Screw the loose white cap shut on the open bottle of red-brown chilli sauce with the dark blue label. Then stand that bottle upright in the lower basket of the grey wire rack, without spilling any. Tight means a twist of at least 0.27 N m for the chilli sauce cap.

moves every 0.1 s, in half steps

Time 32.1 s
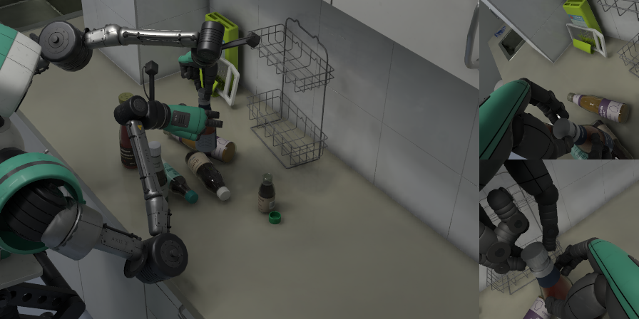C538 R480775640523558578596501471035t514526624i524574625m507577625r490543556l478542551e462800546 L484757642500600502532502405021t515473624i523437626m506436625r490457556l478459551e408722630

L499512498500508500500e496502522
Rt507541481 L500506500500520500500e488492538
L499504498499546503500e476488567
L499502498499576503500e464492600
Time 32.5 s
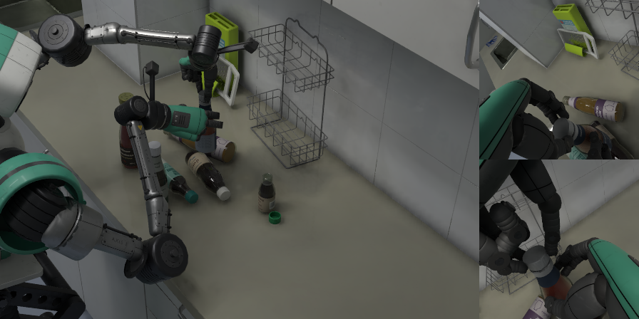C538 R480776640523559578596501471035t515526624i524574625m506577625r490543556l478542551e462800546 L484759642500600502517502402021t515473624i523437626m506436625r490457556l478459551e406721637

L499502498499598503500e447484609
L497500499498606501500
L496502497497606504500
L496502497497606504500
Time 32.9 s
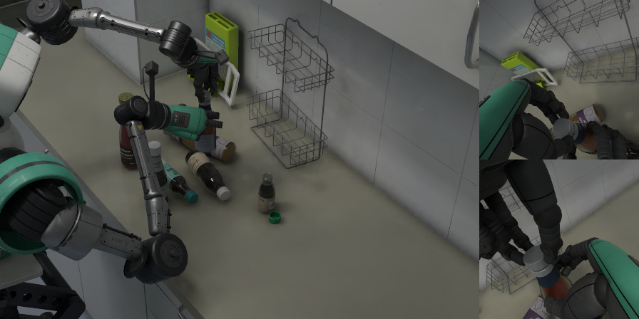C538 R480776640523559578596501471035t516526624i524574625m506577625r490543556l478542551e462800546 L484758642500600502450502413021t516473624i523438626m506436625r490457556l478459551e395719658

L498504496497606504500
L497504499499606503500
R500496500 L497504499499606503500
L498502501496606502500e473548548
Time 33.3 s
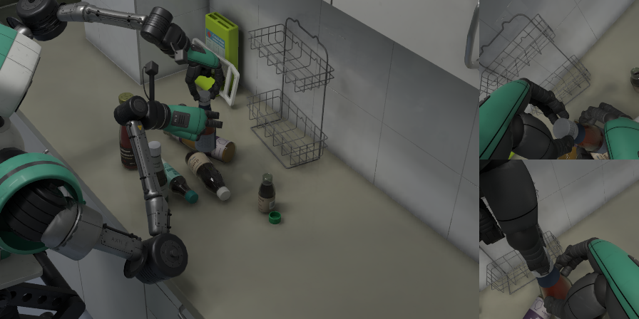C538 R480776640523559578596501471035t516526624i524574625m506577625r490543556l478542551e462800546 L484758642500600503408501460021t516473624i523437626m506436625r490457556l478459551e386726672

L498502501496606502500
L499504503499606503500
L501506502499606503500
L501504502497608504500e539538480
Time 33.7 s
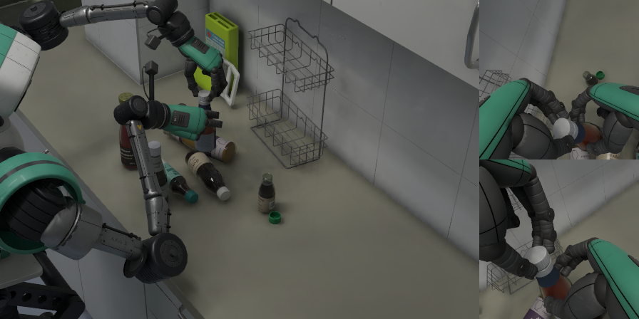C538 R480775641523559578596501471035t516526624i524574625m506577625r490543556l478542551e462800546 L484758642500600503408499540021t516473624i523438626m506437625r490457556l478459551e387736676

L501504502497608504500t500478493
L500504500499606503500e569506437
L499504498498584501500
L499502498498546501500
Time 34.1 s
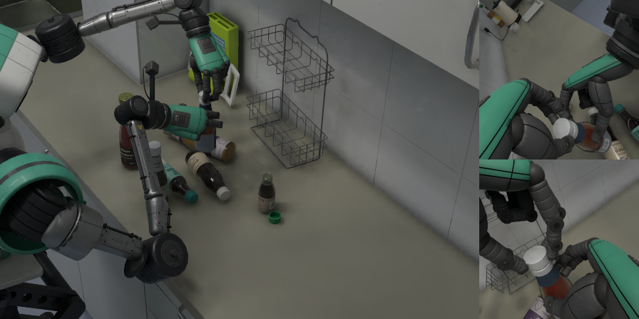C538 R481776641523559578596501471034t517526624i524574625m506577625r490543556l478542551e462801546 L484759642500600502455498589021t516473624i523438626m506437625r490457556l478459551e398738666

hold
hold
hold
Rt504541481 L500502500503498501500t500483495i499510497m500507497
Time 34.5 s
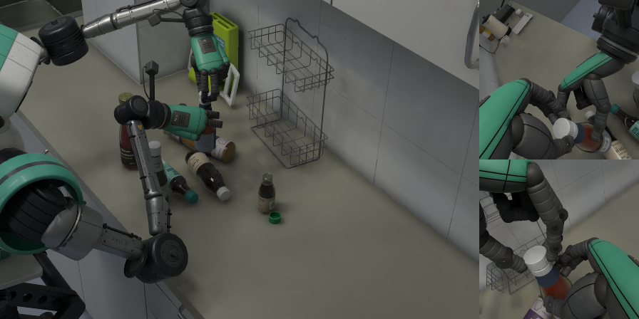C538 R480775641523559578596501471034t517526624i524574625m506577625r490543556l478542551e462801546 L483759642500600501461499592021t516473624i523438626m506437625r490457556l478459551e399738664

L500502500503496501500t500494499i500503499m500503499
L500502500500490500500t500501500i500499500m500499500
L498504501500478500500t500501500i499498500
L496504502502444499500t500501500i499498500m500498500e452496550
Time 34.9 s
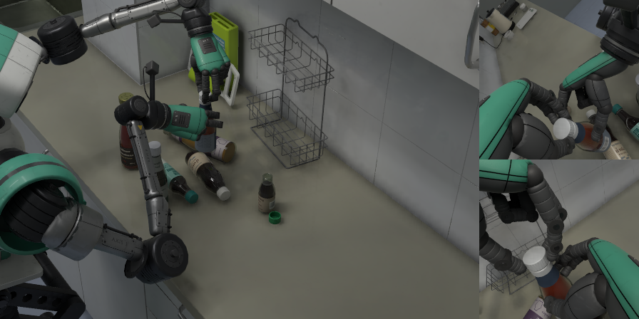C538 R481775640523559578596501471035t516526624i524574625m506577625r490543556l478542551e462801546 L484759642500600502454498589024t516475625i524436626m506435625r490457556l478459551e398739667

L496502502502412499500t500502500i499498500m500497500
L494498501501394497500t500505500i500493500m500494500r500501501l500501501
L495500498498390496500t500507500i500488499m500491500r500500503l501502503
L497498495500388496500t499504500m500494500r500501504l500502505e463448511
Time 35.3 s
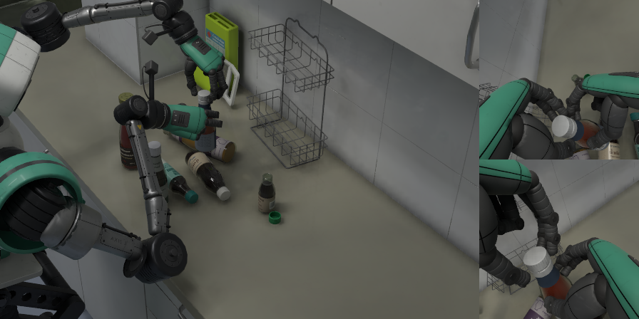C538 R480775641523559578596501471035t516526624i524574625m506577625r490543556l478542551e462800546 L483759643499600503409498541035t516479625i523429626m506429625r490458557l478460552e386734677

L501498493501388497500i500496499r500503504
L502498495501388497500i500501500r500502506
L501498497501388497500t500499500l501500502e522444452
L501498497501388497500r500500504
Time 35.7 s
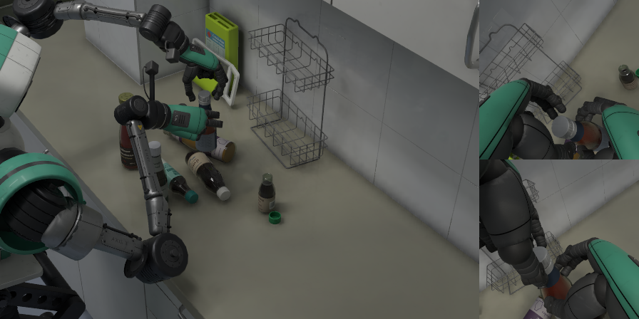C538 R480775640523559578596501471035t516526624i524574625m506577625r490543556l478542551e462800546 L483759642500600502406500465040t515481625i523425625m506426625r490460564l478461556e385723672

L501496497501388497500l501500502e550458422
L502498499502388499500r500500502l500500502
L502498499502388499500r500500501
L504498498502388499500l500500502
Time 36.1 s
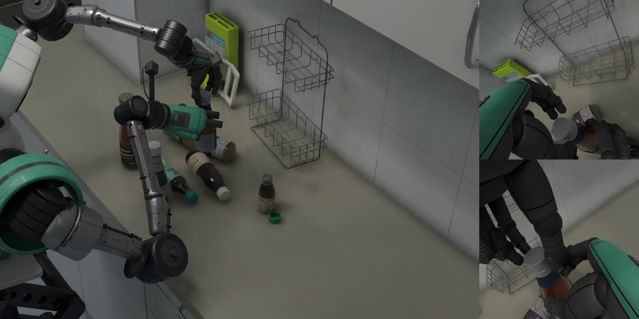C538 R480775640523559578596501471035t516526624i524574625m506577625r490543556l478542551e462801546 L484759642500600502457501410039t515480625i523426625m506426625r490460566l479461559e396718656

L501498497502394499500
L498500496502430499500
hold
hold
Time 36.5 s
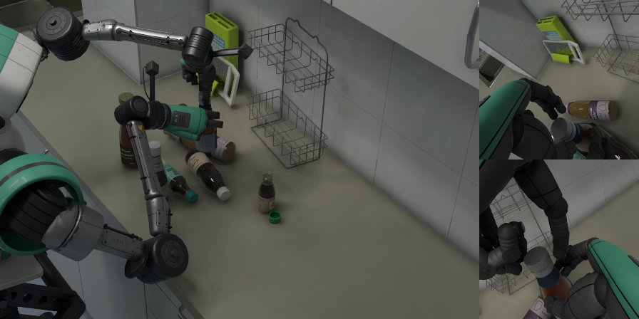C538 R481775640523559578596501471035t516526624i524574625m506577625r490543556l478542551e462801546 L484759642500600502506502400039t515480625i523426625m506426625r490460566l479461560e405722643

hold
hold
hold
L498498496
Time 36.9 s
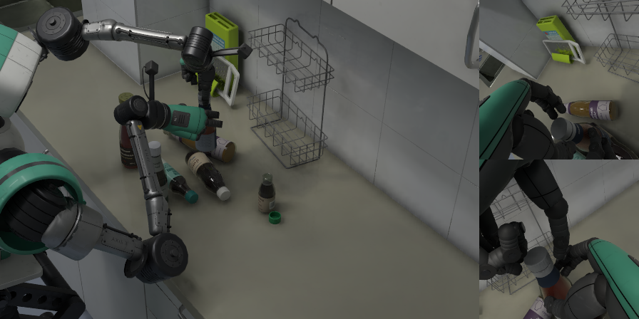C538 R480775640523559578596501471035t516526624i524574625m506577625r490543556l478542551e462801546 L484759642500600502505502400039t515480625i523426625m506426625r490460566l479461560e405722643

hold
hold
hold
hold
L500500500500498500500t500494500i500505500m501505500
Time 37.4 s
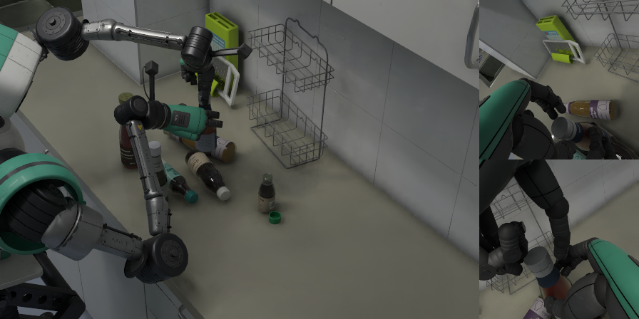C538 R480775640523559578596501471035t516526624i524574625m506577625r490543556l478542551e462801546 L484759641500600502505502400039t515480625i523426625m506426625r490460566l479461560e405721643

L500502500t500488500i500511500m501511500
Lt500488500i500512500m500512500
L499500498t500495498i500503499m500502499
L499498498500502500500t502482494i499506498m499507496r500500498l500500498
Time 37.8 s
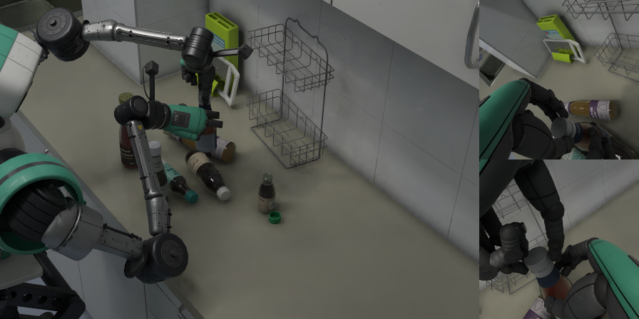C538 R480775640523559578596501471035t515526624i524574625m506577625r490543556l478542551e462801546 L484760642500600502506502400024t515473625i523435626m506434626r490460566l479461560e405722642

Lt504467486i498512495m499514493r500500497l501500497
L498498501500506500500t504464484i498516494m499518492
L497498499500516500500t503474490i499513496m500514494r500500497l501499497
L497498499498546501500t502473490i498514496m500516494r500500497
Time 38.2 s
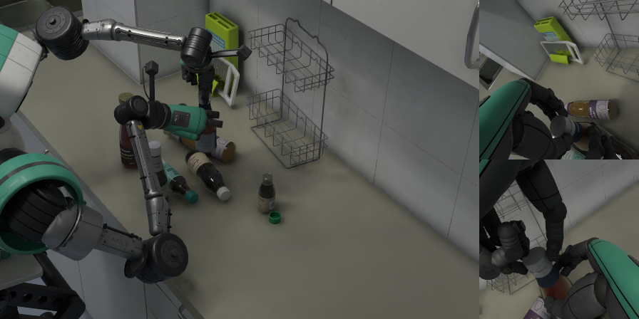C538 R480775640523559578596501471035t516526624i524574625m506577625r490543556l478542551e462801546 L484760641500600502501502400020t516470623i524435625m506433625r490460563l479461557e404721644

L496496500499576503500l500500498
L496498500499594503500t501472489r500500497l500500498
L496498500499598503500t502470488i498515495l500500498
L497498499496598502500t502466485i498517494m499517492r500499497l500499498
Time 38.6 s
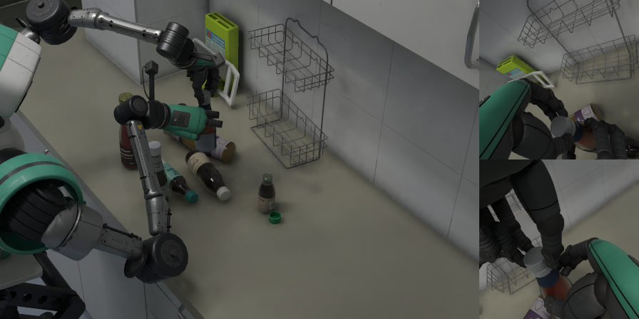C538 R480775640523559578596501471035t516526624i524574625m506577625r490543556l478542551e462801546 L483760641500600502453502412021t516470624i523435625m506434625r490460560l479460554e395720660

L497498499496598502500t503463482i498519493m499519491l500499498e447522575
L497500499498600501500t503462481m499520491r500499498l500499498
L496498500498600501500i497520492
Rt504541481 L496500502498598501500r499499499l500499499e474546545
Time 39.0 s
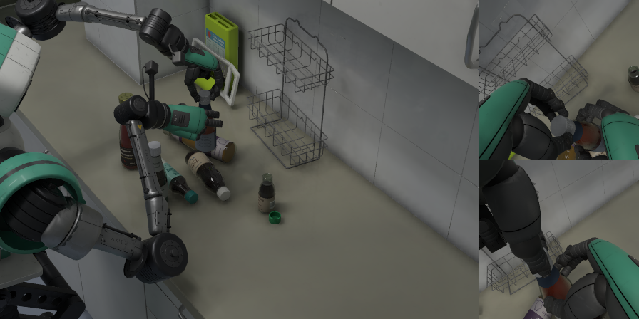C538 R480775640523559578596501471035t516526624i524574625m506577625r490543556l478542551e462800546 L483759641500600503405500470020t517469624i524435625m505434625r490459557l478459552e385726673

L499500503496592502500t502464482
L501498502498560501500
L500500500498526501500t497465484i498519493m501517492r500499499
hold
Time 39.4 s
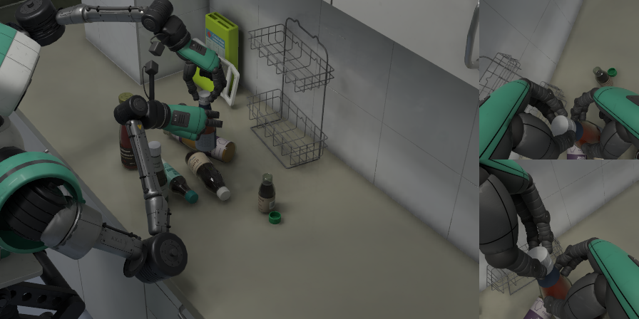C538 R480775640523559578596501470035t516526624i524574625m506577625r490543556l478542551e462800546 L483760642500600502401500513018t522469623i523434625m504436624r490458557l478458551e384732677

Lt494466484r500498499
Lt493467485m502515493
L498498501500522500500t492468485i498518493
L498500501499558503500t491469486i498518494
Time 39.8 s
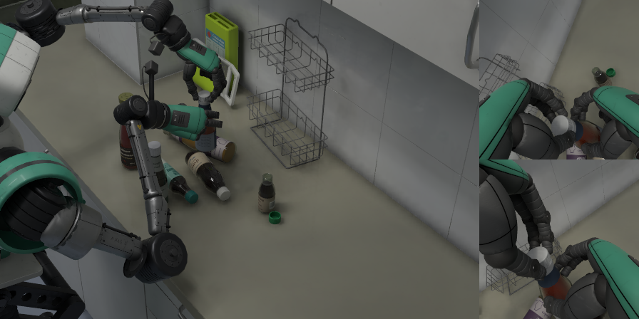C538 R480775640523559578595501470034t516526624i524574625m506576625r490543556l478542551e462800546 L483760642500600502402500518019t521469624i523435625m505436624r490457556l478458551e384733677

L498500501499568503500i498517494m501515493
L500500500498542501500t490469486
Rt501541481i498478493m500482494
hold
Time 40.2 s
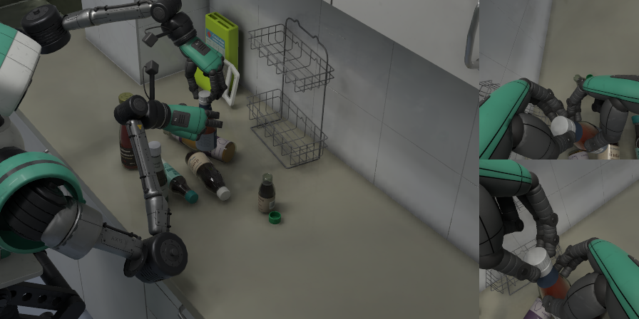C538 R481775640524559577595501470034t518526624i523574625m506575625r490543556l478542551e462800546 L483760642500600502411499546019t521469624i523435625m506435625r490457556l478458551e386737677

Lt489468485
hold
hold
Rt499541481 L498498501t488468485i499516494
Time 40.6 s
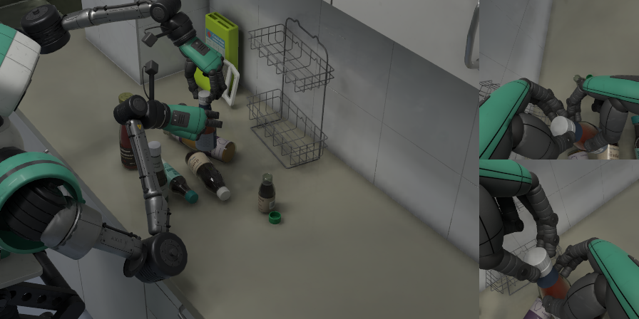C538 R480775640524559577595501470034t518525624i523573625m506575625r490543556l478542551e462800546 L483760642500600502411499546019t520469624i523435625m506435625r490457556l478458551e386737677

Le497490499
hold
hold
hold
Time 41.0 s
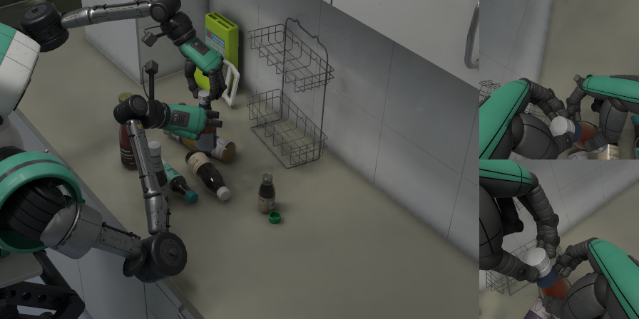C538 R480775640524559577595501470034t518525624i523573625m506575624r490543556l478542551e462800546 L483760642500600502411499545019t519469624i524436624m506434625r490457556l478458551e386736677

Lt489468485i498514495
L498496501500498500500
L498496501502470499500
L497498499502442499500
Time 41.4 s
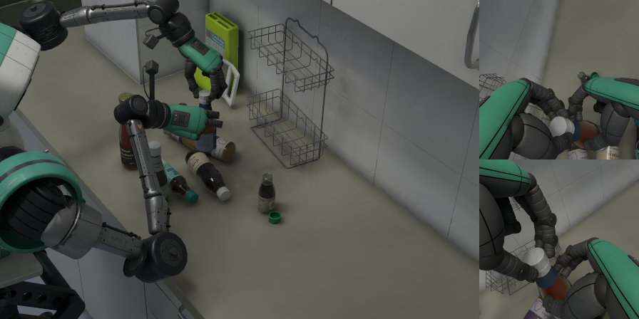C538 R481775641524559577595501470034t517525624i523573625m506575624r490543556l478542551e462800546 L483760643500600502405499533019t516469624i524437624m507433625r490457556l478458551e385735677

Rt498541481i498479494 L497498499500452500500
L499496498500480500500t493468485i498513496m499519492
hold
hold
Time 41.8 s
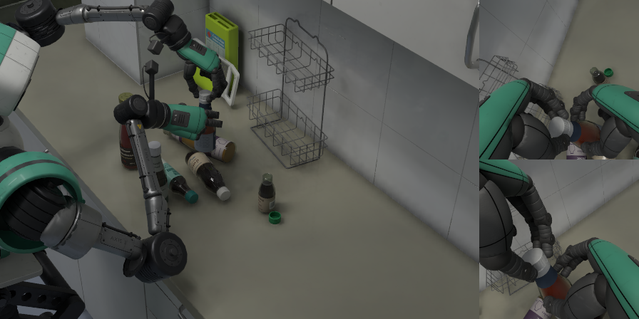C538 R480775640523559577595501470034t517526624i523573625m506575624r490543556l478542551e462800546 L483760642500600502401499517019t511469623i524438624m507432625r490457556l478458551e384733677

Lt497469486
Lt498484494i499506498m499511496
L497496499500500500500t500499500i500500499m500501500
Lt500501500i500499500m500499500
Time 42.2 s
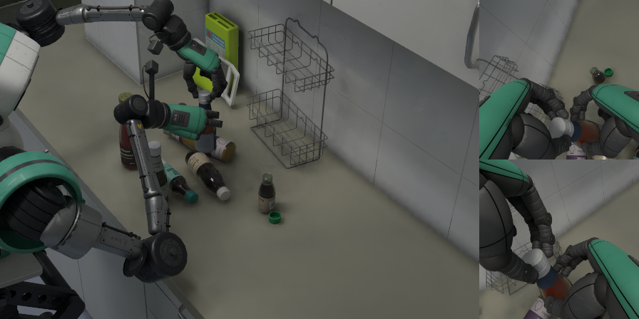C538 R480775640523559577595501470034t515526624i523573625m507576625r490543556l478542551e462800546 L483760642500600502401500516022t513471624i524437624m507432625r490457556l478458551e384733677

L500498500500502500500t499501500i500498500m501498500
L500498500t498500499i500498500m500497500
Rt505539483m499480494 Lt498500499i500497500m500497500
Rt509540482i498475492m499476492 L499484498t500509500i500491501m500492500r500502503l501502502
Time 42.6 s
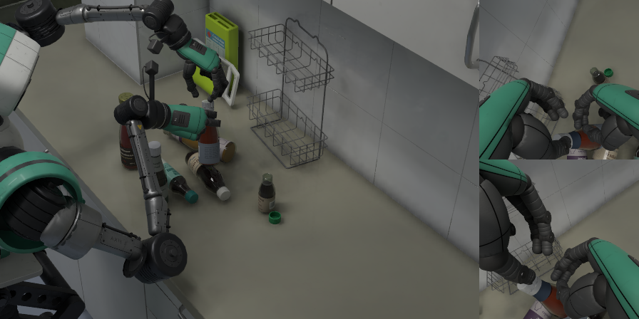C538 R480775640523559578596501471000t511551615i522560622m507564621r490543556l478542551e462800545 L483760642500600502402500518025t512472624i524435624m507429625r490457556l478458551e384733678

R500500500t508517492i499487497m499487496 L499460498t502514500i500486501m500489500r500501503l500501503
Rm499487496 L491438509t503512501m499492500r500502506l501502506
Rt502481511i502509505m500502504r500497511l501497509 L482442516m499497500r500501504l500501505
Rt502483509i502505504m500501503 L483466516l500500503
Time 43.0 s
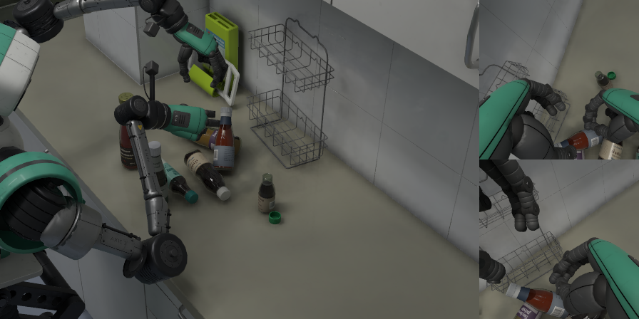C538 R481775640523558578596501471000t514551619i523558624m506562624r490541561l479540555e462800545 L481749644500600502402500518050t514486624i524421625m506420625r490459562l478461557e383729677

Rt502486508i501503503m500500502r500498509 L492490506t501500500r500500502l500500502
Rt501497503i500498501m500497501 Lr500500502
Ri500495500m500496500 Lr500500502
Rt500503500i500495500m500495500 Lr500500502l501500501
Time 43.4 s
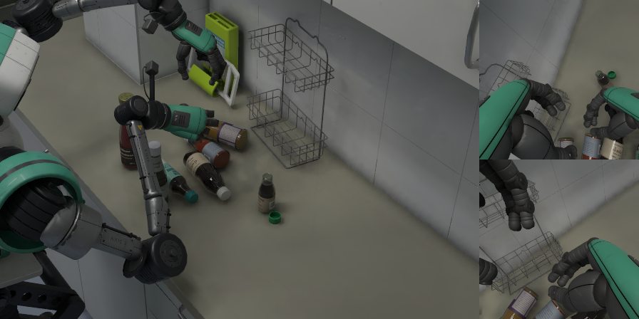C538 R481775640523559578596501471002t515541624i524557626m506560625r490540566l479539559e462800545 L480749645500600502402500518050t515486624i524421625m506420625r490459564l478460558e383729677

Ri500494500m500495500 Lr500500502
Ri500494500m500495500
Rt500501500m500495500 Lr500501501
Rm500495500 L500498500l500501501
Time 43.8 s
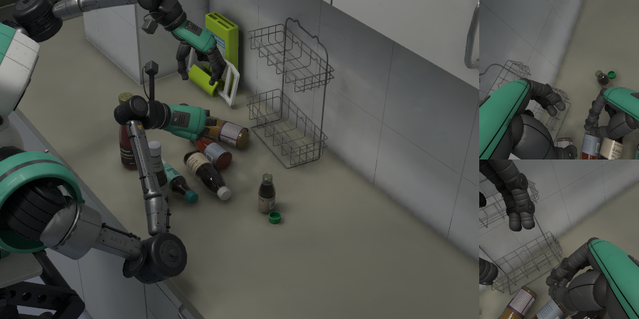C538 R480775640523559578596501471000t515542625i524552626m506554625r490540566l479539559e462800545 L480749645500600502402500518050t515486624i524421625m506420625r490460566l479460559e383729677

Rt501513495i498492497m499494497r500500499l500501499
Rt504530485i495485493m499487492r500500497l500500498
Rt505534482i495483492m499486491l501500497
Rt504528486i497486493m498489493r500500497l501501497
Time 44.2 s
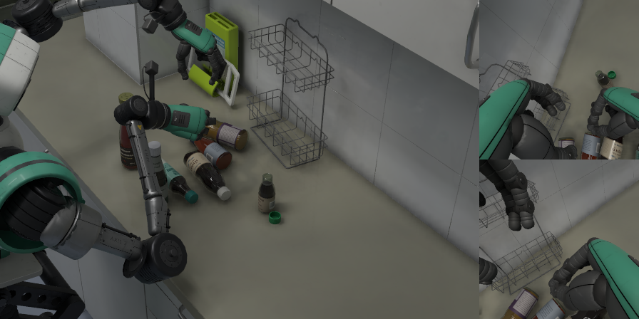C538 R480775640523559578596501471000t513545623i520551626m506551624r490540564l479539557e462800545 L480749645500600502402500518050t515486624i524421625m506420625r490460566l479461560e383729677

Rt503519491i502489495m497494496r500500497l501501497
Rt502508496i502494498m501498499r500500497
Rt502499500i502499500m503503502r500500497l500500498
Rt501498500r500500497l500500498
